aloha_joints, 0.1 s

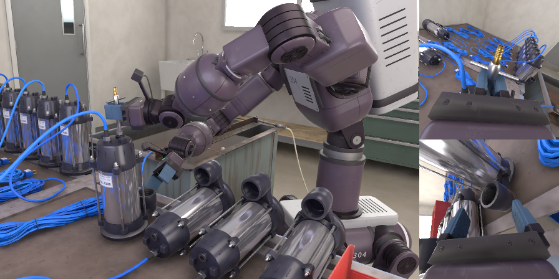R joints 62 28 -51 88 -142 27 53, 711 87 104, 50 75 -43, 42 -65 -63, 84. L joints 123 68 -121 101 -35 -41 -27, 837 195 361, 91 -40 -6, -39 -91 9, 10. Torso joints 142. Camera 768 1205 573, -19 -94 -28, -98 18 3
[2.145, 1.185, -2.111, 1.764, -0.609, -0.710, -0.478, 0.10, 1.082, 0.483, -0.896, 1.527, -2.484, 0.469, 0.921, 0.89, 0.142]

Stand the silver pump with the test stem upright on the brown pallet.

[2.168, 1.171, -2.133, 1.829, -0.577, -0.782, -0.562, 0.01, 1.239, 0.569, -1.108, 1.518, -2.507, 0.445, 0.699, 0.89, 0.142]
